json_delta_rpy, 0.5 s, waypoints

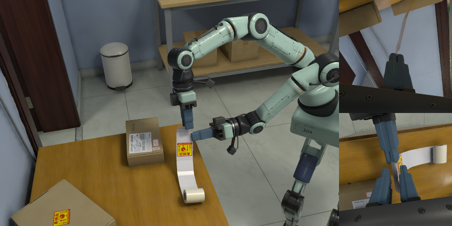R 424 -433 159, 17 20 -97, 63 73 26, 19. L 417 -412 107, 76 -65 0, 57 67 47, 0. Camera 1183 48 875, -65 -47 -60, -55 83 -6

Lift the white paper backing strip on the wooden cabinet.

{"right": {"position": {"x": 19.1, "y": 22.0, "z": 10.0}, "rotation": {"roll": 0.8, "pitch": -0.5, "yaw": 0.0}}, "left": {"position": {"x": 1.3, "y": 0.9, "z": -5.7}, "rotation": {"roll": 42.5, "pitch": -30.3, "yaw": -12.0}}}
